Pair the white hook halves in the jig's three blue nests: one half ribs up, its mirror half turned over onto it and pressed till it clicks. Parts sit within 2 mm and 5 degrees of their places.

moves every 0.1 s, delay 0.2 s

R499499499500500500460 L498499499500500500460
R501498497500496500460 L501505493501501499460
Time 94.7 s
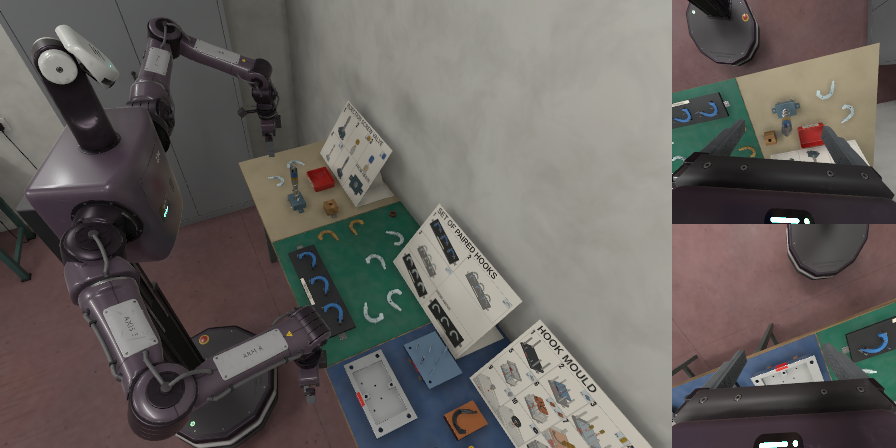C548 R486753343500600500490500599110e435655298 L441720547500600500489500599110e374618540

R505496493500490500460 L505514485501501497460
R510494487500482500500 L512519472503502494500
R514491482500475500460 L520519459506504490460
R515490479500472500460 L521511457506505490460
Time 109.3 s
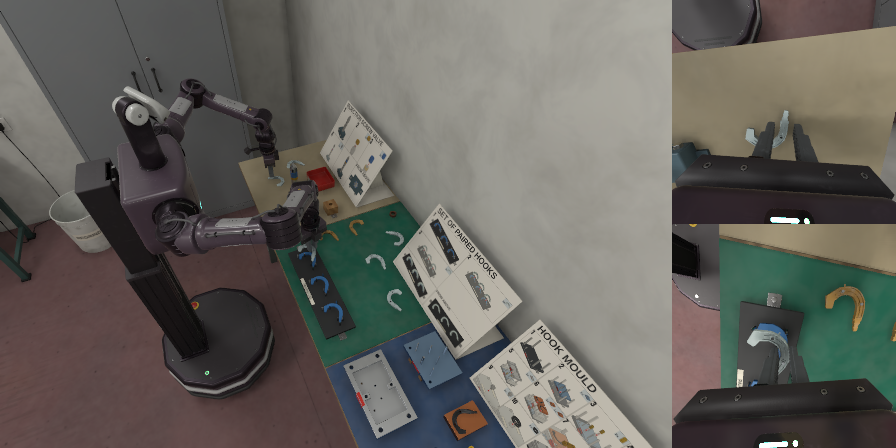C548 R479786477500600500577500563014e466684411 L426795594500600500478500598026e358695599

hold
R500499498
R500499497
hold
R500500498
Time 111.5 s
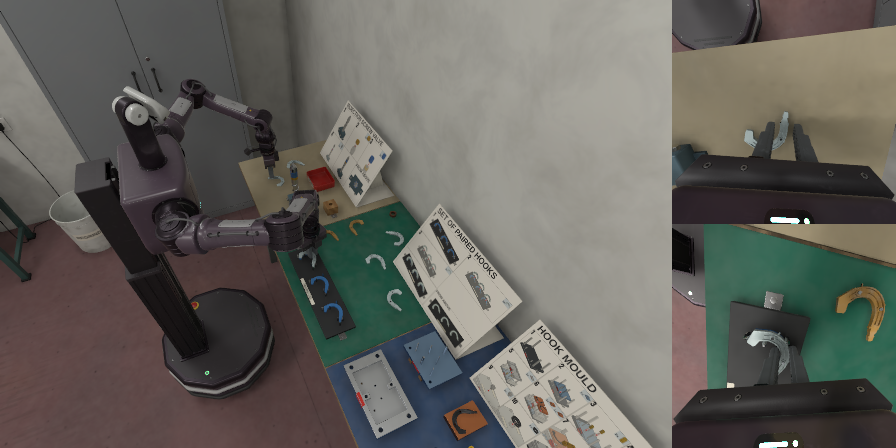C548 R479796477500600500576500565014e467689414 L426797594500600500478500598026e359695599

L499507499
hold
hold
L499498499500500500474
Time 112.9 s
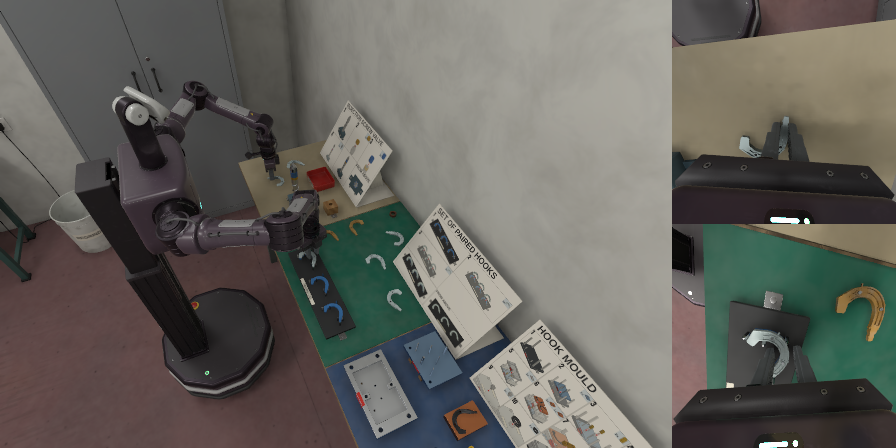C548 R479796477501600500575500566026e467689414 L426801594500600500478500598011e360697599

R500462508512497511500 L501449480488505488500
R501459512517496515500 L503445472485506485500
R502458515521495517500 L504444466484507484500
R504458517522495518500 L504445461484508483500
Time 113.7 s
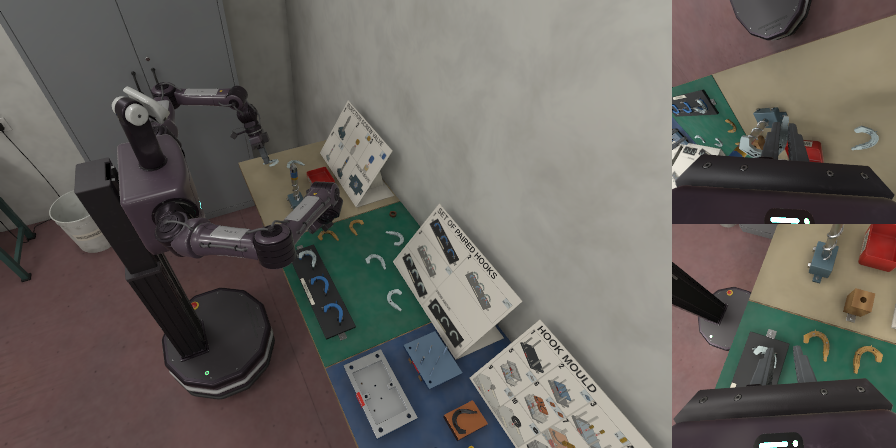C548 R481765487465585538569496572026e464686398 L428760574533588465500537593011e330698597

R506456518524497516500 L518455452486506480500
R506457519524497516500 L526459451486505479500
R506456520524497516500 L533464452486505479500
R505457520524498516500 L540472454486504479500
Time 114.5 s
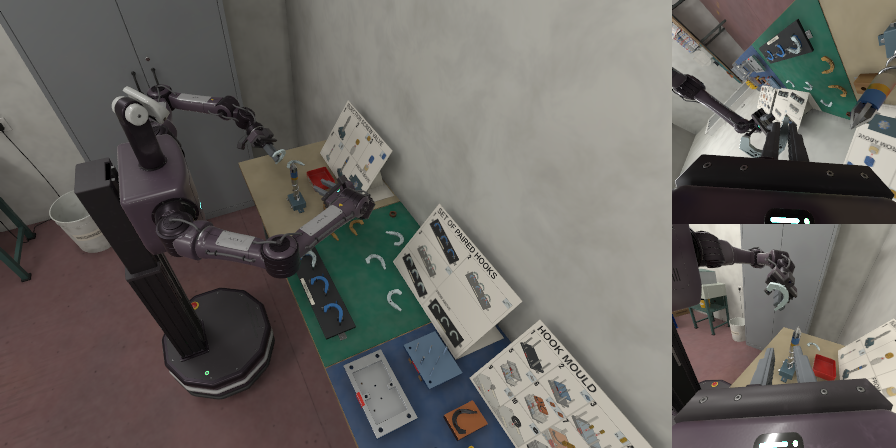C548 R487726504433517572568476569026e466700401 L451727533563535431544558569011e330699597

R495486513 L537499477490500485500
R494493508 L527499483493500490500
R495497503 L519500488497499494500
L511500492499499497500
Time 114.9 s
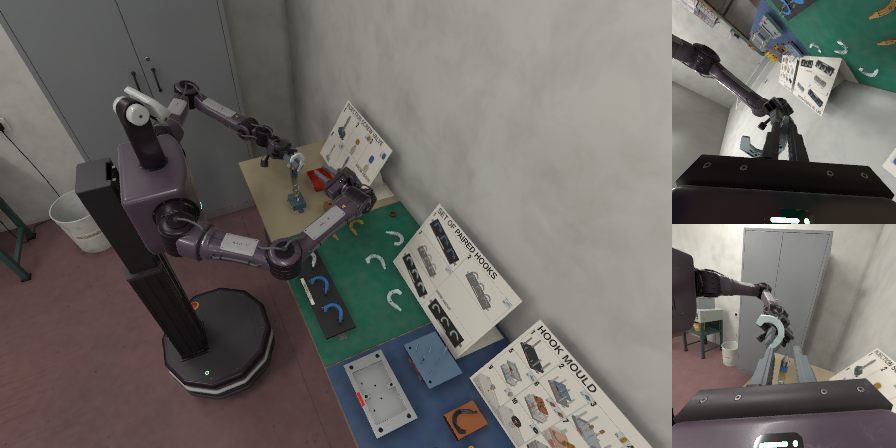C548 R487715511432500573571473566026e467707405 L471724521567506426560554559011e354697599

L504500496
L501500498
hold
hold
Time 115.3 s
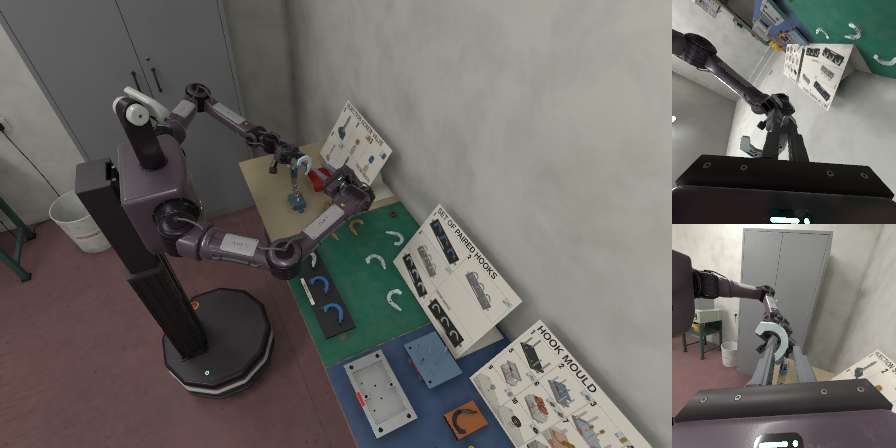C548 R486715511432500573571473565026e467707405 L477724518568500427563552558011e362699598

hold
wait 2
R497499500
hold
hold
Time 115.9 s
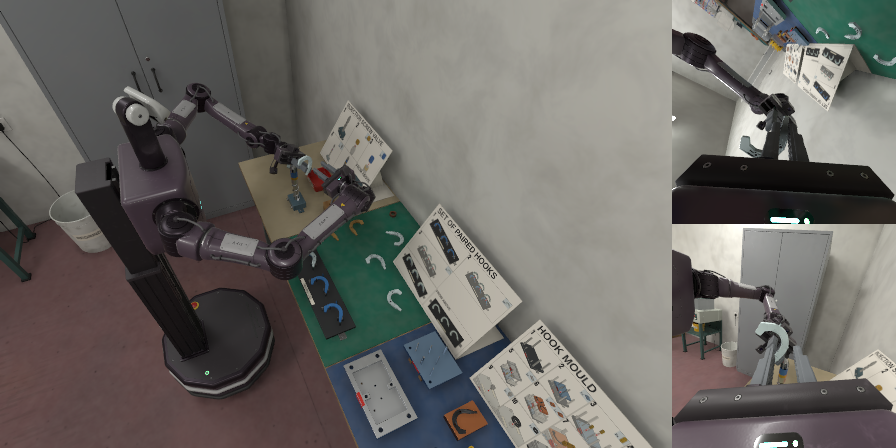C548 R486715511432500573571473565026e467707405 L477724517568500427562552558011e363699598

hold
R494499506
R488499512500500501500
R485499515499500501500
R484498515
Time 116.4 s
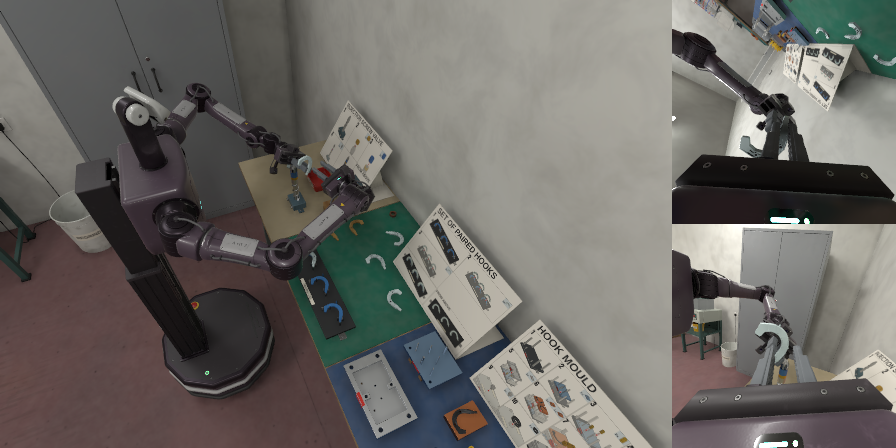C548 R485715513432500573571473565026e467708405 L477724517568500427562552558011e363699598

R487498512
R491500507
R495500503
hold
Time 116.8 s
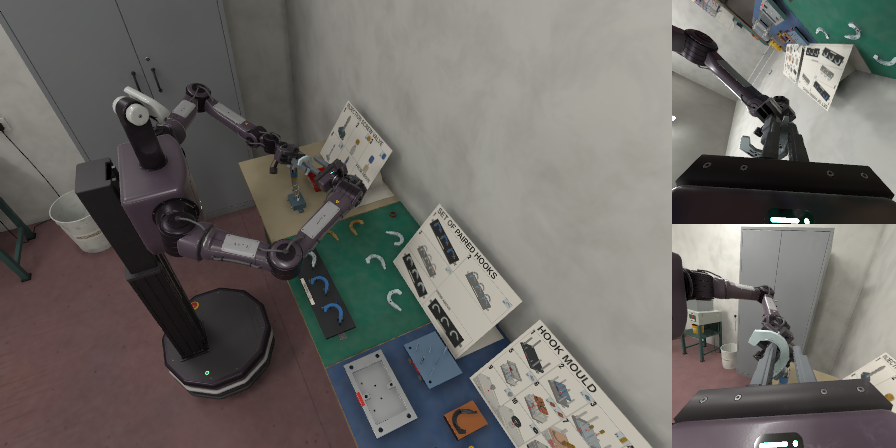C548 R479714519432500573571474566026e467711407 L477724518568500427562552558011e363699598

hold
R499499499500500500474
hold
hold
hold
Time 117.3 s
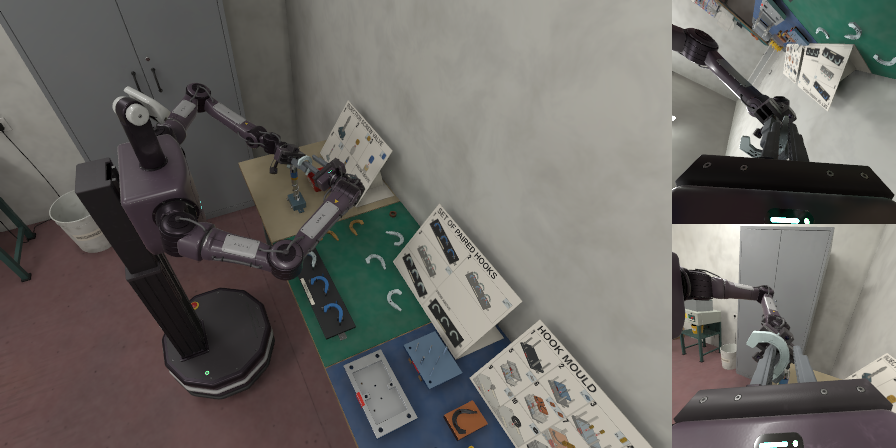C548 R478714520432500573571475566026e467712407 L477724518568500427562552558011e363699598

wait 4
L499499500500500500515
hold
hold
hold
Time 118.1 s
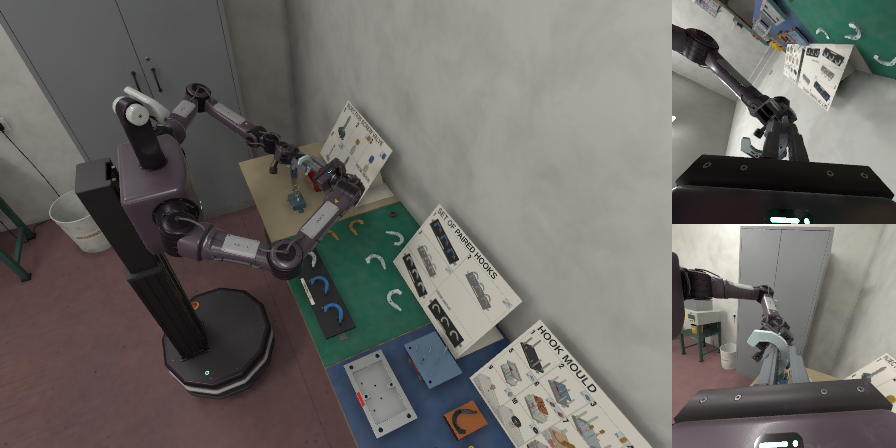C548 R478714520432500573571474566015e467712407 L477724517568500427563553558011e363699598

hold
hold
R501499496 L494499504
R506499491 L486497513
R508504486498500498500 L482484517503500504500e475490503
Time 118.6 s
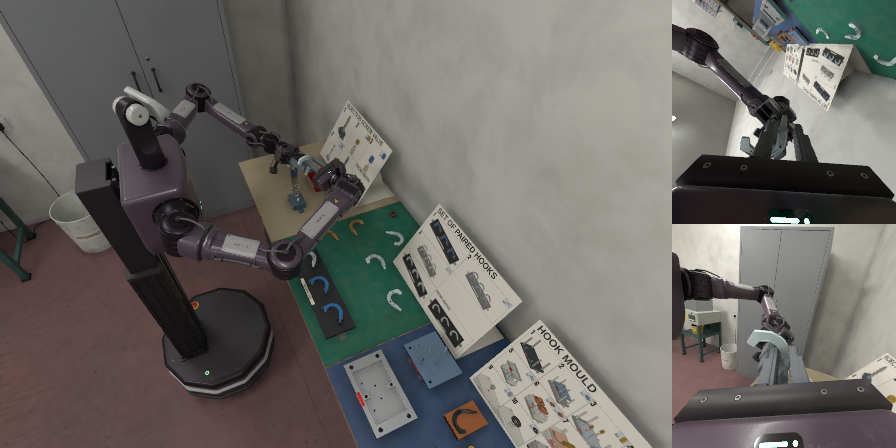C548 R478714520432500573571475566014e467712407 L477724518568500427562553558026e363699598

R507512482494500496500 L485465516506500509500e472480501
R504520480490500494500 L488458523508500512500e474480499
R502528479485500491500 L489468540509499514500e475487498
R500531481481500488500 L490479555510499515500e481489498
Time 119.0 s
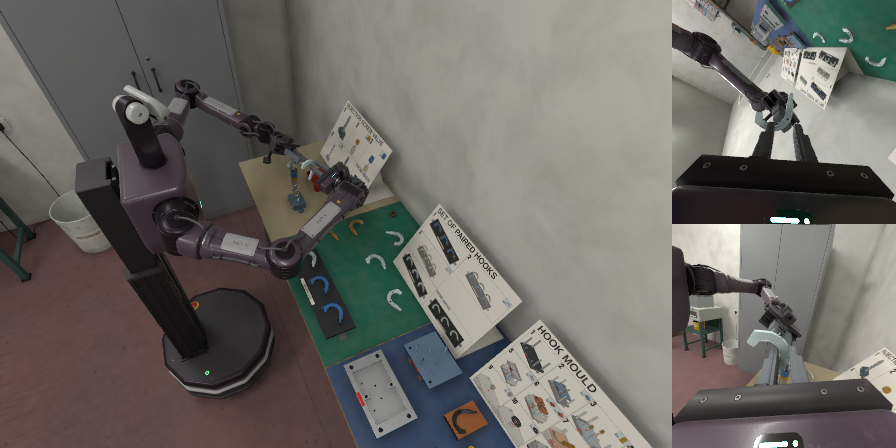C548 R482717515432505573570475567015e467708405 L471716525568507427559554560026e351695599

R498533482480501487500 L489490563510499515500e490491498
R497533482481501488500 L488497565510499515500e498488498
R497533482481502488500 L488501564510499515500e506483498
R497533481481502487500 L489503564510498515500e513478497
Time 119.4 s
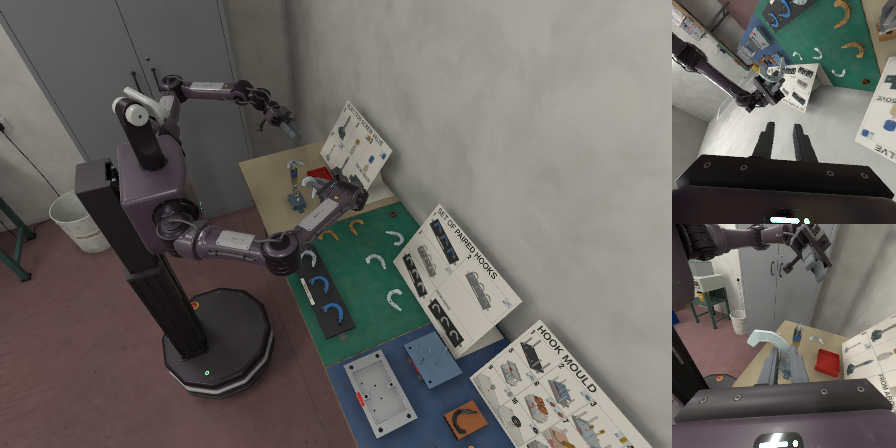C548 R482731507436534569568482572015e466696401 L466707547565532431545556569026e341690598

R497532481481502487500 L489504564510498515500e520472495
R497532481481503487500 L488505564511498515500e527466492
R497532482482503487500 L488507564511498515500e535464488
R498532481482503487500 L488514563511497514500e542466485
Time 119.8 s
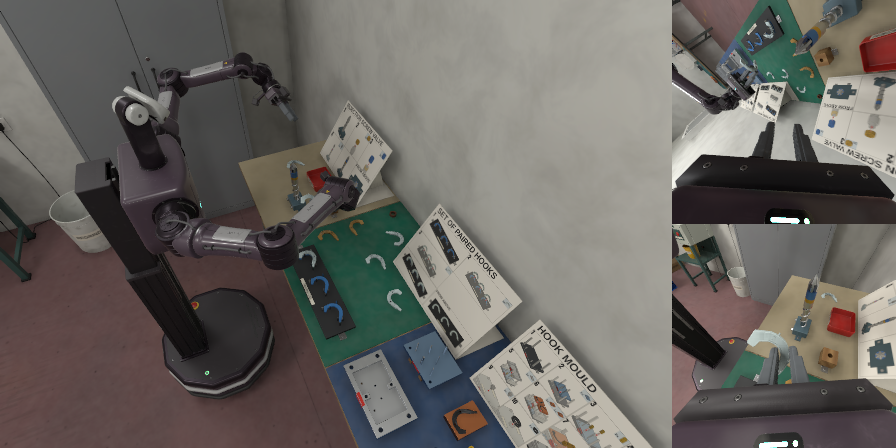C548 R481746499447564556567490573015e465688400 L461708576557555439531555578026e344682597

R498531481482503487500 L489523560512497514500
R497531481482504487500 L489534554512497514500
R497530481483504486500 L490545546512497514500
R498529481483504486500 L492556535513496514500
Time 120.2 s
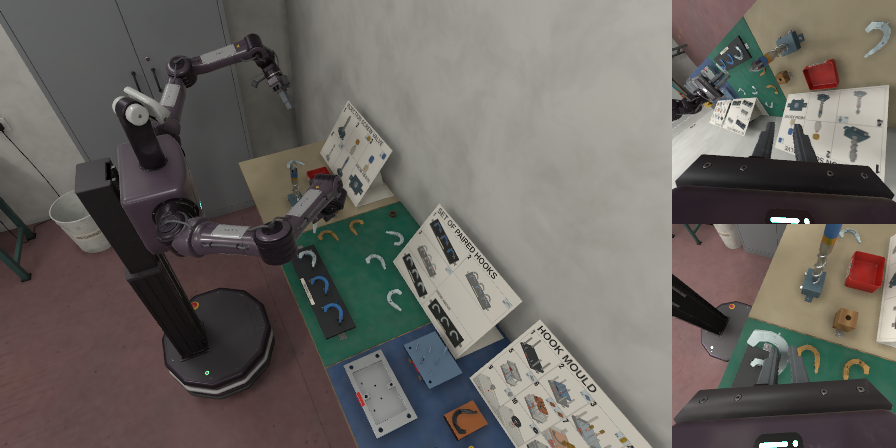C548 R481760491465586538570497572015e464685401 L455714604545574451516547587026e359668591

R498528482483504487500 L494563523513496514500e527523502
R497526483485504487500 L494566514512497513500
R498523484488503489500 L495567507512497513500
R498519487491502492500 L496566503513496513500e517530503
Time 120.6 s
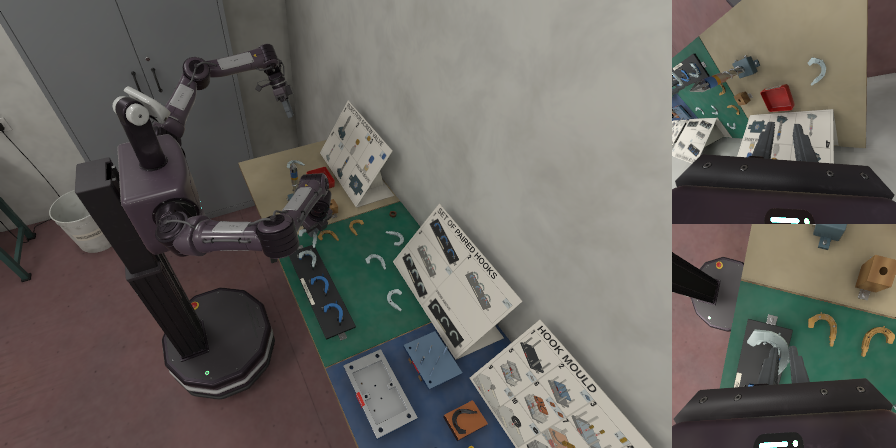C548 R480774483486598515574501567014e465683406 L452737620530590467502534594026e373671589

R497515489495501495500 L497564501513495512500e520533501
R498509493498501498500 L496563501512496512500e523531497
R499504496 L496560501512496511500e525531494
R499502498500500500500 L497552501510497508500e522530493
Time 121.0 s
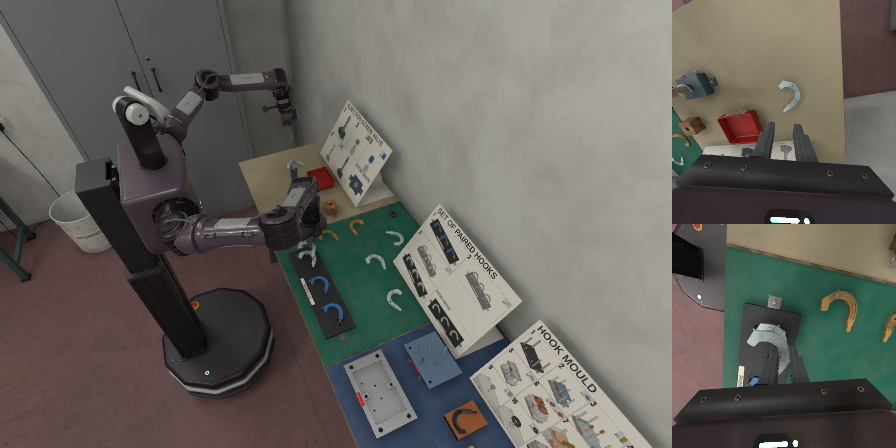C548 R479783478499600501576500565014e466684410 L450767623513598486491516598026e379684591

L498540500506498505500e519527494
L498525499e512522494
L498513499e508513497
L498505499
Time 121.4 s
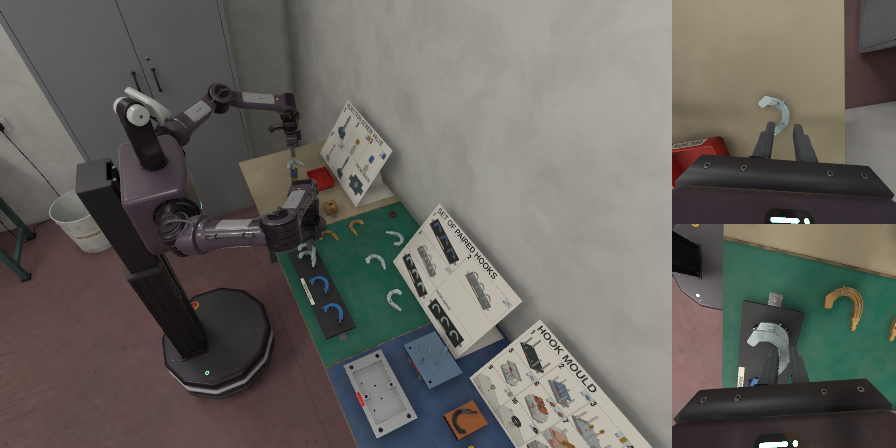C548 R479784477500600500577500564014e466685410 L450791624500600499485501599026e387696589

hold
L499499498
hold
hold
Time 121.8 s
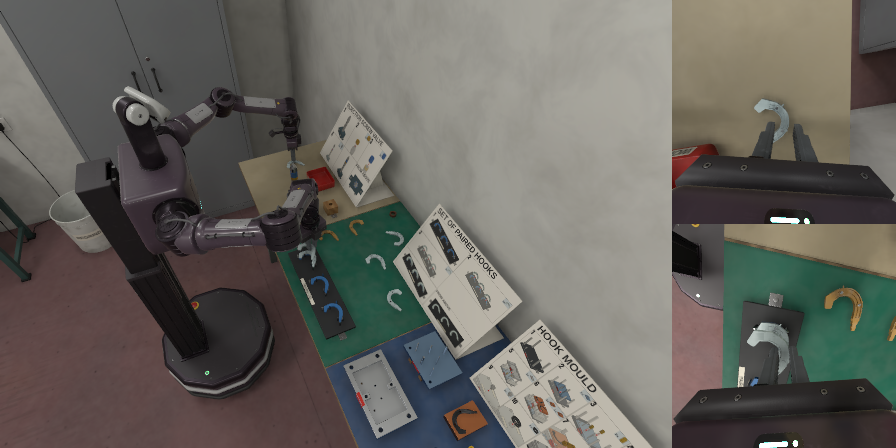C548 R479784477500600500577500564014e466684410 L449795624500600500485500599026e388699589

hold
hold
R500499498 L499498498
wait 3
R499507499 L498498498
R499515500500499500500
